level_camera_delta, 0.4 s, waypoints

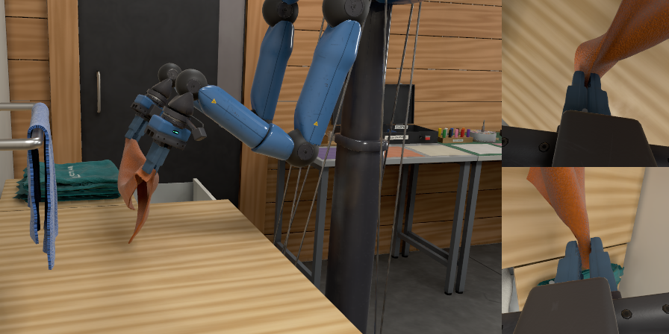R -345 328 1710, -46 82 -34, -66 -57 -49, 13. L -228 333 1341, -41 90 -12, 64 38 66, 4. Base. Camera 1384, 1 23 97, 100 -4 0

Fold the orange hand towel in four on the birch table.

R500500500500500500494 L500500500500500500496 B500500500
